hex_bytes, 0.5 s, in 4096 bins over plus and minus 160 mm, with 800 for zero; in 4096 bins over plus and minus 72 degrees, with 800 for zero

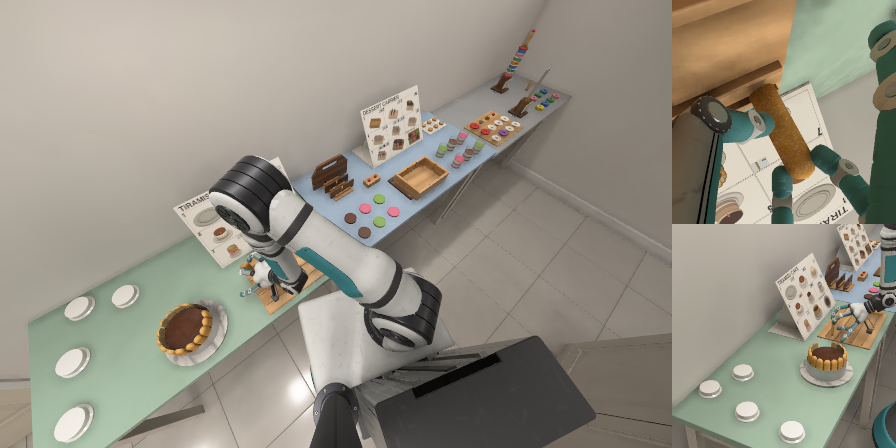R -322 815 322, -77 52 36, -48 -85 19, 41, tips 0 -26 144, 94 -31 143, 19 24 145, -19 23 145, -102 -33 138. Base. Camera 888, 0 84 54, 100 0 0

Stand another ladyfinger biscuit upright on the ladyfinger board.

8027AB8397FE8057FDC108007FE8108437F37D88008008008008008007DC7F47E7800800800
